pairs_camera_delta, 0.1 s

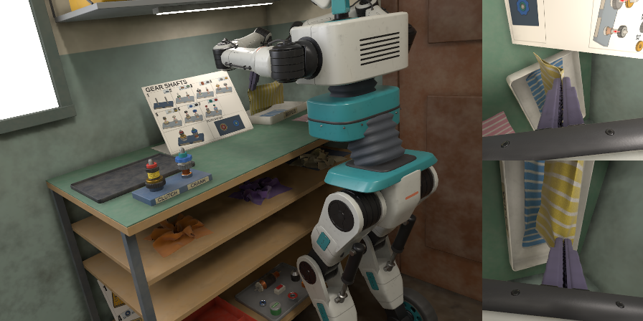R 186 -390 1878, -22 68 70, -69 -62 38, 2. L 51 -329 1742, -12 62 78, -68 -62 38, 3. Base. Camera 429, -14 -94 -31

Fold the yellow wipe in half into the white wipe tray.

R: position x=-7 y=-8 z=+31 rotation rx=+2.9 ry=-1.2 rz=+2.5 grip=-2 | L: position x=-6 y=-6 z=+30 rotation rx=+3.9 ry=-1.3 rz=+2.1 grip=+3 | base forward=+0 left=+0 turn_left=+0.0
